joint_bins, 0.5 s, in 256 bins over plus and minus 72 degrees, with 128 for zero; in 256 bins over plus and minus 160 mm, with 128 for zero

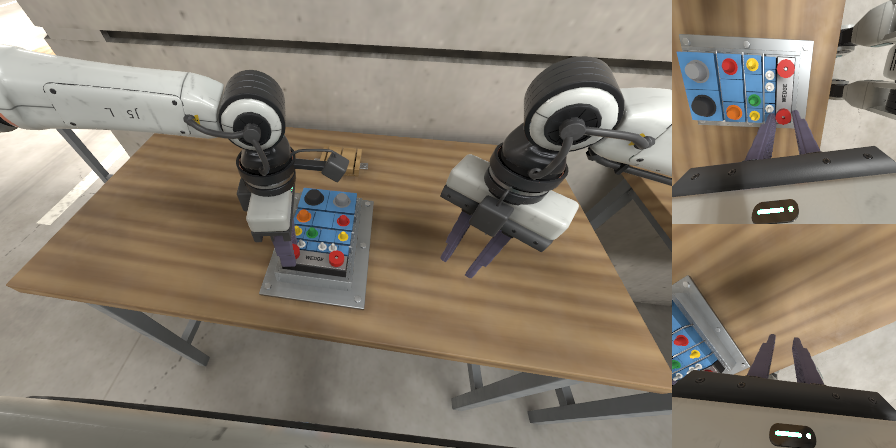R joints 86 46 -82 118 -90 96 110, 390 -171 112, 0 0 -100, -61 -79 0, 32. L joints 100 34 -103 113 -85 80 -5, 399 115 87, 0 0 -100, -99 -14 0, 31. Torso joints 379. Base. Head 5 52. Camera 145 7 491, 62 6 -78, 10 -100 0

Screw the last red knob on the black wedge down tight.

128 128 128 128 128 128 128 64 131 126 125 129 130 126 233 62 127 128 128 128 128 128
